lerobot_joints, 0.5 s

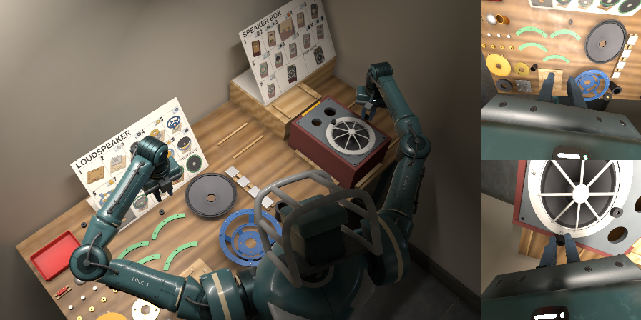R joints 100 46 -99 40 -85 95 -156, 569 -494 190, -1 -1 -100, 51 86 -2, 17. L joints 114 57 -86 105 109 -109 -114, 409 271 311, 1 0 -100, 26 -97 0, 26. Torso joints 380. Base. Camera -318 292 1430, 56 -19 -81, -33 -94 0
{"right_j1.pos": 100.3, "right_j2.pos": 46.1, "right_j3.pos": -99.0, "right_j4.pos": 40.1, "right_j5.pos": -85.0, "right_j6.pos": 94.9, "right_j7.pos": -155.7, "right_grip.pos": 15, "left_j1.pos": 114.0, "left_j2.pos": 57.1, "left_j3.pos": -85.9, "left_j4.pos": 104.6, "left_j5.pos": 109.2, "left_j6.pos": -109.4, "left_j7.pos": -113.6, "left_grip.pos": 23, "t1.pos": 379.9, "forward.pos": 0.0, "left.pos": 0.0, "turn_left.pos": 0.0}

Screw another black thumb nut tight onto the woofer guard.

{"right_j1.pos": 99.1, "right_j2.pos": 46.6, "right_j3.pos": -98.9, "right_j4.pos": 41.0, "right_j5.pos": -85.0, "right_j6.pos": 93.7, "right_j7.pos": -155.3, "right_grip.pos": 0, "left_j1.pos": 114.0, "left_j2.pos": 57.1, "left_j3.pos": -85.9, "left_j4.pos": 104.6, "left_j5.pos": 109.2, "left_j6.pos": -109.4, "left_j7.pos": -113.6, "left_grip.pos": 23, "t1.pos": 379.9, "forward.pos": 0.0, "left.pos": 0.1, "turn_left.pos": 0.0}
